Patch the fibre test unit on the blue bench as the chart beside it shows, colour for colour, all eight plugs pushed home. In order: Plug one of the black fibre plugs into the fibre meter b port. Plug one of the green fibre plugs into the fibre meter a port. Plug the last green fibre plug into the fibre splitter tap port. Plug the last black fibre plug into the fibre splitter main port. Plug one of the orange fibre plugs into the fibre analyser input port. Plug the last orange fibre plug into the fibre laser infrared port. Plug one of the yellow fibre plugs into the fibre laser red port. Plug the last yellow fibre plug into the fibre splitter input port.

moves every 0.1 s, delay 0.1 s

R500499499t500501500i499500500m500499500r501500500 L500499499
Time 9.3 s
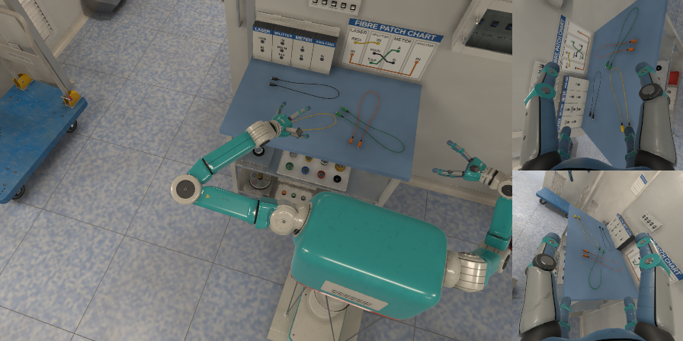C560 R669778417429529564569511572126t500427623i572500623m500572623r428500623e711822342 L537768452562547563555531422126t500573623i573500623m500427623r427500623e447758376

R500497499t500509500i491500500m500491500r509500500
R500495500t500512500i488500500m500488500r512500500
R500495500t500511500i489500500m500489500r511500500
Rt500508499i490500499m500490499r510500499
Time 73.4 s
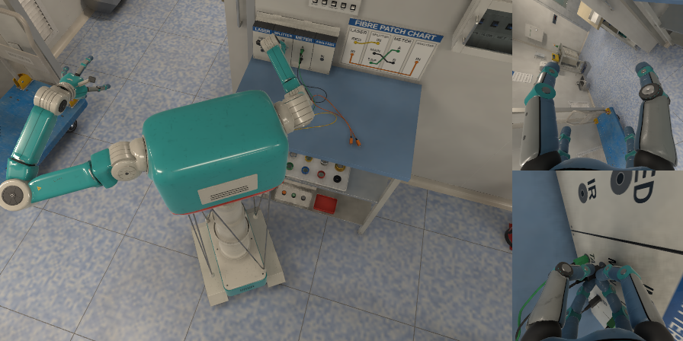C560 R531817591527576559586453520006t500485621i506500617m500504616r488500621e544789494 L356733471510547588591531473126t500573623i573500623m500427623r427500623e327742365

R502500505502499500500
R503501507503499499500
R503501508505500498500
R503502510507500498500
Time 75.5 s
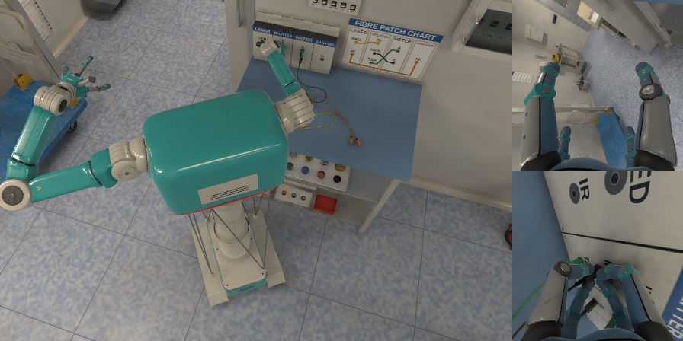C560 R531817593529568567585449516010t500484621i507500617m500507617r485500622e545792492 L356733471510547588591531473126t500573623i573500623m500427623r427500623e327742365

hold
Rt500498500i503500501
Rt500500501i504500501
Rt500502500
Rt500502500i505500502
R500497499t500498500i511500504m500506502r495500501
R498491491t500495501i517500506m500511504r493500501
R495484482500499500500t500494501i520500507m500512504e508505493
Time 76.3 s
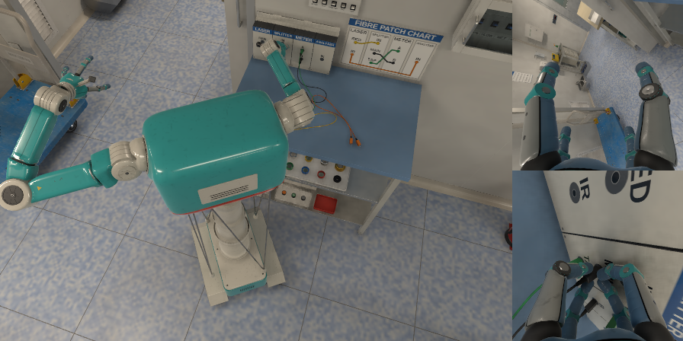C560 R531817593529568567585449515014t500482622i509500617m500509618r483500622e545792491 L356733472510547588591531473126t500573623i573500623m500427623r427500623e327742365

R493481471500494499500t500494501m500512503r494500500
R493481464500488499500i505500502m500508503
R495485463499484499500m500506502r497500501
R498488466499482498500
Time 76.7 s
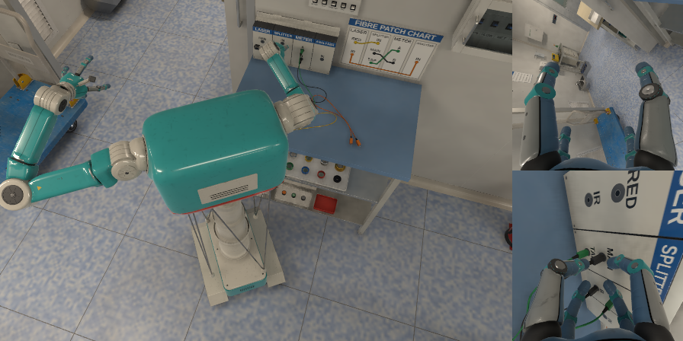C560 R528810582523568570582448523034t500475623i527500623m500522622r475500622e551796485 L356733472510547588591531473126t500573623i573500623m500427623r427500623e327742365

R502491468500482498500
R506493470500482498500e535501478
R509494471500481497500m500501500
R511495473500481496500
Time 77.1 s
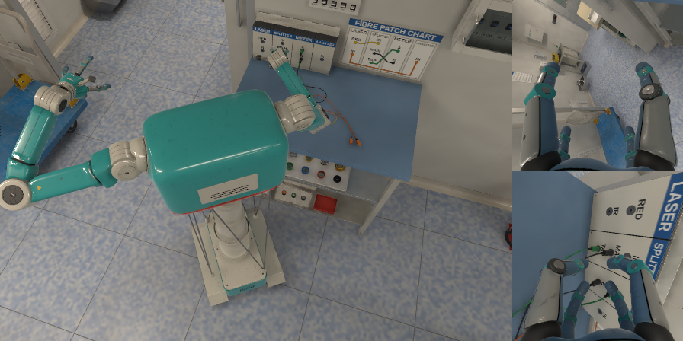C560 R528806567503568573570446547038t500474623i526500623m500525623r474500624e568798473 L356733472510547588591531473126t500573623i573500623m500427623r427500623e327742365

R512496475501482496500
R512497477501482496500
R512498478502482495500
R513498478502482495500
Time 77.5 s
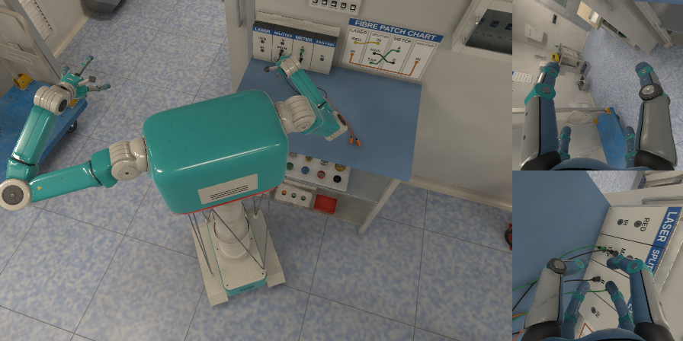C560 R533805556487567573551442563039t500474623i526500623m500526623r474500624e582794462 L356733472510547588591531473126t500573623i573500623m500427623r427500623e327742365

R513498478502481496500
R513498479502481496500
R513499480503482496500
R513499481503482497500
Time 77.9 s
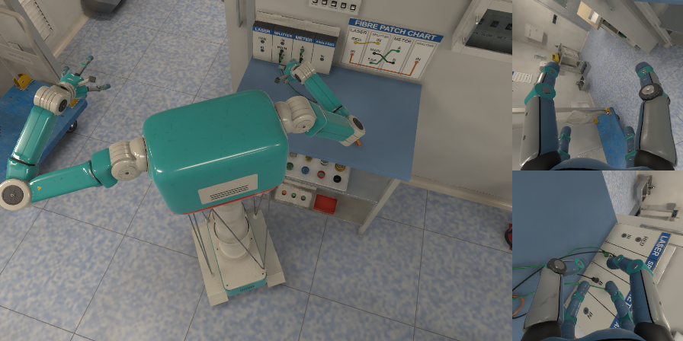C560 R538804546472567569528437572039t500474623i526500623m500526623r474500624e595785451 L356733472510547588591531473126t500573623i573500623m500427623r427500623e327742365

R513499481503482497500
R514500482503482497500
R514500482503481497500
R513500482502481498500
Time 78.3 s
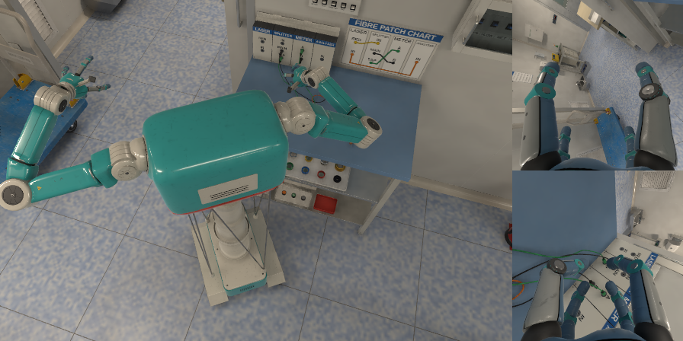C560 R542804539459565564508433574039t500474623i526500623m500526623r474500624e603776444 L356733472510547588591531473126t500573623i573500623m500427623r427500623e327742365

R513500482502481499500
R514501482502481499500
R515501483502481498500
R515501483501481499500
